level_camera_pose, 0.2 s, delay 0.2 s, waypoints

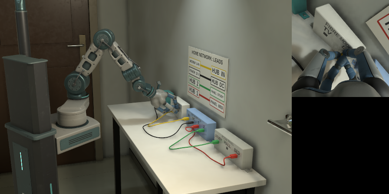R 148 614 1880, 72 65 27, 33 2 -94, 11, tips 0 -12 157, 22 0 157, 0 18 159, 12 0 137. Base. Camera 666, 0 28 96, 100 0 0
R537653720572565527533502406011t500500500i500500500m500500500r500500500 B500500500

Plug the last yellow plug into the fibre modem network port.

R537653720572564526533502406000t500503497m500488495
